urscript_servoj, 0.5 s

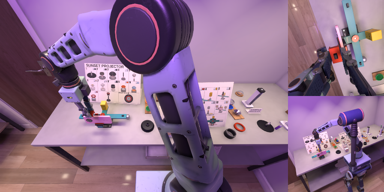R joints -36 26 23 92 -11 64 -27, 337 408 238, 0 0 -100, 100 -2 0, 25. Torso joints 407. Base. Head 0 46. Camera 1 136 695, 70 0 -72, 0 -100 0
servoj([-0.6333, 0.4602, 0.3949, 1.6008, -0.1965, 1.1198, -0.4684])
rq_move(209)
set_torso([0.407])
set_base([0.000, 0.000, 0.0000])
set_head([0.0004, 0.7987])

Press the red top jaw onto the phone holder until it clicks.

servoj([-0.6365, 0.4793, 0.3994, 1.6012, -0.2034, 1.0957, -0.4843])
rq_move(255)
